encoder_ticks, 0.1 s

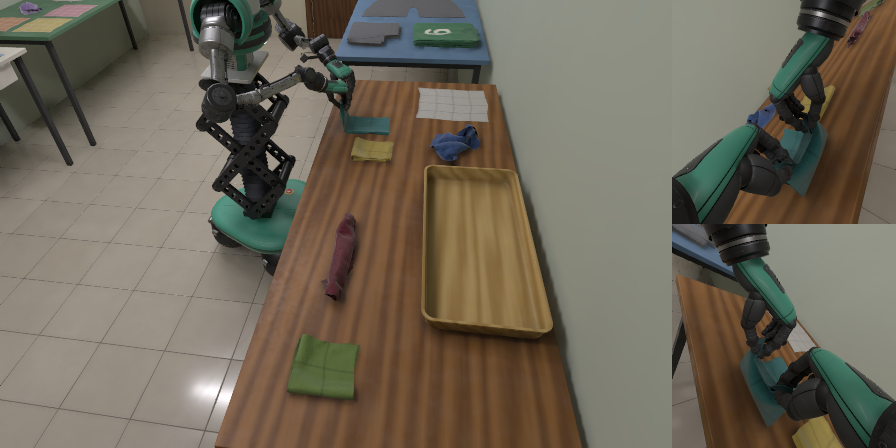R joints 10 57 -37 130 31 -43 21, 400 -107 880, 19 15 -97, 76 60 25, 0, tips 15 42 123, 20 55 125, 4 55 125, -13 49 122, -27 52 109. L joints 20 31 -51 123 13 -60 25, 399 -24 879, 19 -14 -97, -77 60 -23, 0, tips 15 -44 122, 20 -55 126, 4 -53 124, -13 -49 122, -28 -52 109. Torso joints 301. Base. Camera 627 -1676 1680, -13 74 -66, 99 14 -3
2167,2698,1630,3527,2401,1562,2289,0,15,42,123,20,55,125,4,55,125,-13,49,122,-27,52,109,2273,2397,1473,3452,2194,1367,2336,0,15,-44,122,20,-55,126,4,-53,124,-13,-49,122,-28,-52,109,301,0,0,2048

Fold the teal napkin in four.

2221,2677,1617,3500,2445,1529,2262,0,18,58,115,20,42,120,4,50,122,-13,49,122,-27,52,109,2307,2385,1482,3426,2231,1358,2320,0,17,-60,115,20,-40,120,4,-51,123,-13,-49,122,-28,-52,109,301,0,0,2048
